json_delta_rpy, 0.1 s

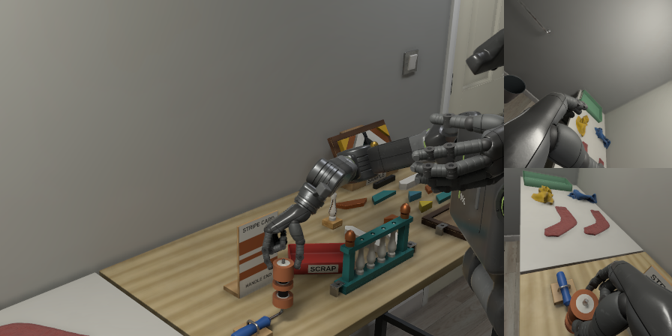R 463 -50 154, -1 38 -93, 100 2 0, 31, tips 15 14 125, 15 74 126, 7 45 63, -10 43 56, -22 42 51. L 293 433 626, 90 -43 -9, -40 -90 19, 96, tips 15 12 123, 21 -106 124, 4 -106 125, -13 -107 122, -28 -104 102. Base. Camera 549 1321 942, -1 -93 -37, -100 1 0

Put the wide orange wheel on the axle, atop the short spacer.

{"right": {"position": {"x": 0.5, "y": -6.7, "z": 10.2}, "rotation": {"roll": 0.0, "pitch": 0.0, "yaw": 0.2}, "grip": 0.37, "thumb": {"thumb_x": 0.0, "thumb_y": -2.1, "thumb_z": 0.0}, "index": {"index_x": 0.0, "index_y": 3.5, "index_z": 0.0}, "middle": {"middle_x": 0.0, "middle_y": 0.0, "middle_z": 1.0}}}
